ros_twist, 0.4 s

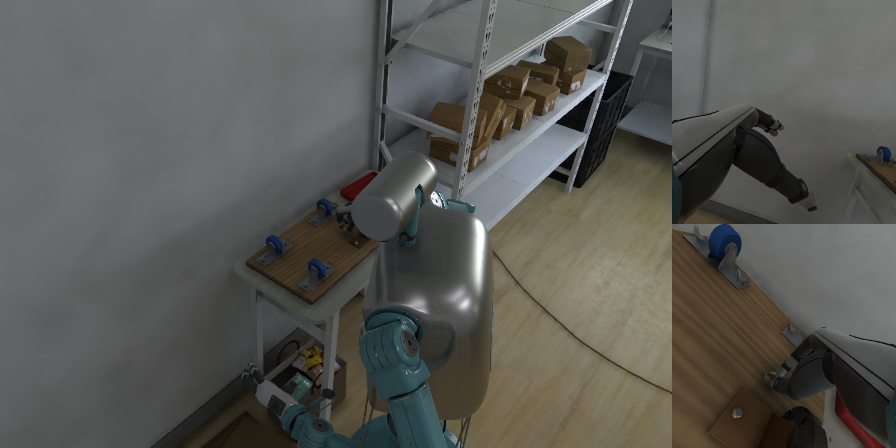R 346 -555 43, -1 0 -100, 92 -38 -1, 0, tips 16 39 124, 16 58 126, 6 44 74. L 362 183 162, 33 -82 -47, -91 -13 -40, 96, tips 15 12 123, 21 -106 124, 4 -106 125. Base. Camera 12 957 1316, 19 -76 -63, -97 -24 0

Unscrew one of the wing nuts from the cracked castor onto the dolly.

right_twist: {linear: {x: 0.042, y: -0.022, z: -0.001}, angular: {x: 0.00, y: 0.00, z: 0.00}}
right_gripper: {position: 0.001}
right_thumb: {thumb_x: -0.002, thumb_y: -0.009, thumb_z: 0.000}
right_index: {index_x: 0.000, index_y: 0.000, index_z: 0.000}
right_middle: {middle_x: 0.000, middle_y: 0.000, middle_z: 0.000}
left_twist: {linear: {x: 0.000, y: 0.000, z: 0.000}, angular: {x: 0.00, y: 0.00, z: 0.00}}
left_gripper: {position: 0.096}
left_thumb: {thumb_x: 0.000, thumb_y: 0.000, thumb_z: 0.000}
left_index: {index_x: 0.000, index_y: 0.000, index_z: 0.000}
left_middle: {middle_x: 0.000, middle_y: 0.000, middle_z: 0.000}
cmd_vel: {linear: {x: 0.000, y: 0.000}, angular: {z: 0.000}}
